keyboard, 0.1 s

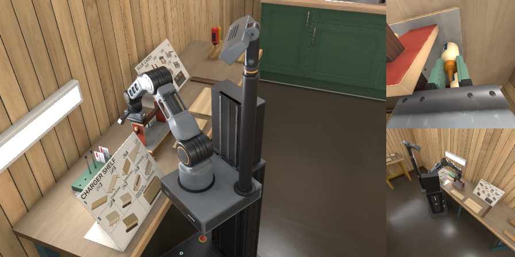R -337 1164 1540, 0 100 0, -90 0 43, 24. Base. Camera 1305, -3 61 79, 100 5 0

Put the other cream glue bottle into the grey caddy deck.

> d1 z10
